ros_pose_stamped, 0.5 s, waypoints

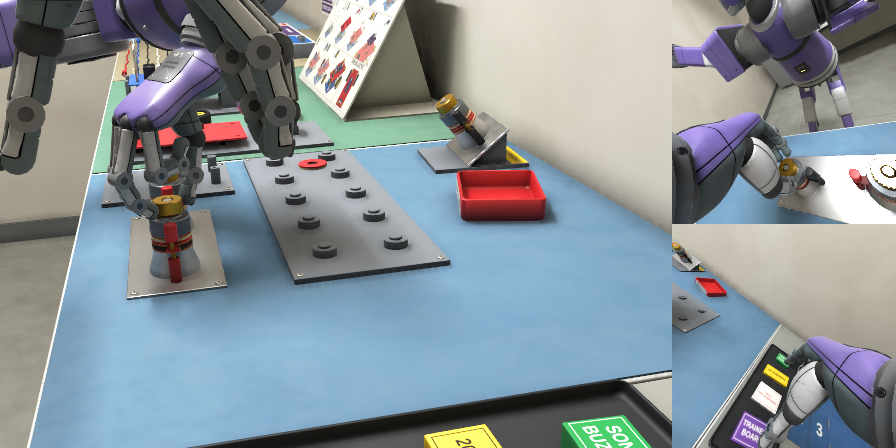R 450 -315 210, 0 0 -100, 100 0 0, 96, tips 15 -12 123, 21 106 124, 4 106 125, -13 107 122. L 454 34 70, 0 -1 -100, 86 52 -1, 29, tips 15 -24 124, 23 -69 125, 6 -69 125, -10 -40 66. Base. Camera 457 -708 302, 20 92 -34, 97 -22 -4
right_pose: {position: {x: 0.4503, y: -0.3154, z: 0.2105}, orientation: {x: 0.707, y: 0.707, z: 0.000, w: 0.000}}
right_gripper: {position: 0.0960}
right_thumb: {thumb_x: 0.0149, thumb_y: -0.0120, thumb_z: 0.1231}
right_index: {index_x: 0.0211, index_y: 0.1056, index_z: 0.1242}
right_middle: {middle_x: 0.0039, middle_y: 0.1063, middle_z: 0.1253}
right_ring: {ring_x: -0.0125, ring_y: 0.1067, ring_z: 0.1216}
left_pose: {position: {x: 0.4542, y: 0.0344, z: 0.0700}, orientation: {x: 0.492, y: 0.870, z: -0.007, w: 0.001}}
left_gripper: {position: 0.0294}
left_thumb: {thumb_x: 0.0150, thumb_y: -0.0244, thumb_z: 0.1240}
left_index: {index_x: 0.0234, index_y: -0.0689, index_z: 0.1250}
left_middle: {middle_x: 0.0062, middle_y: -0.0686, middle_z: 0.1248}
left_ring: {ring_x: -0.0100, ring_y: -0.0403, ring_z: 0.0658}
base: {forward: 0.0000, left: 0.0000, turn_left: 0.000}

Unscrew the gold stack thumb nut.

right_pose: {position: {x: 0.4501, y: -0.3157, z: 0.2100}, orientation: {x: 0.707, y: 0.707, z: 0.000, w: 0.000}}
left_pose: {position: {x: 0.4543, y: 0.0341, z: 0.0703}, orientation: {x: 0.727, y: 0.686, z: 0.000, w: 0.000}}
left_gripper: {position: 0.0291}
left_index: {index_x: 0.0234, index_y: -0.0690, index_z: 0.1250}
left_middle: {middle_x: 0.0061, middle_y: -0.0686, middle_z: 0.1243}
left_ring: {ring_x: -0.0100, ring_y: -0.0403, ring_z: 0.0660}
base: {forward: 0.0001, left: 0.0000, turn_left: 0.000}
